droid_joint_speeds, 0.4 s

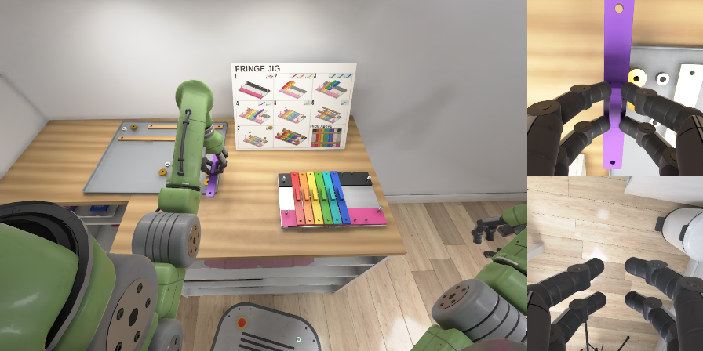R joints 40 -5 88 34 110 160 45, 423 -485 94, -1 0 -100, 91 42 -1, 18, tips 18 -17 147, 18 17 146, -18 17 146, -18 -17 146. L joints 11 -14 97 33 64 -153 -22, 497 277 89, 0 1 -100, -24 97 1, 7, tips 18 12 146, 18 -11 146, -18 -11 146, -18 11 146. Torso joints 608. Base. Camera 104 16 645, 58 14 -81, 24 -97 0

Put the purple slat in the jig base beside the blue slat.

[0.00, 0.00, 0.00, 0.00, 0.00, 0.00, 0.00, 0.86, 0.000, 0.000, 0.000, 0.000, 0.000, 0.000, 0.000, 0.000, 0.000, 0.000, 0.000, 0.000, -0.69, -0.01, -0.02, 0.04, 0.04, -0.04, 0.72, 1.00, 0.000, 0.000, 0.000, 0.000, 0.000, 0.000, 0.000, 0.000, 0.000, 0.000, 0.000, 0.000, 0.000, 0.000, 0.000, 0.000]
